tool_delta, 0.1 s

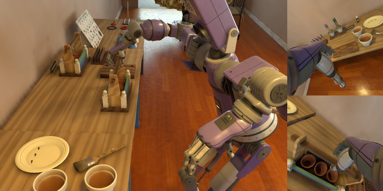R -142 647 1368, 1 100 1, -100 1 2, 36, tips 12 24 124, 21 75 125, 4 76 125, -13 74 122. L 164 471 473, 0 100 0, 96 0 27, 96, tips 15 12 123, 21 -106 124, 4 -106 125, -13 -107 122. Base. Camera 1663, 1 53 85, 100 -1 0

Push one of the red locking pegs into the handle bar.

R504501481500500500499t500500500i501501500m500500500r500500500 B500500500
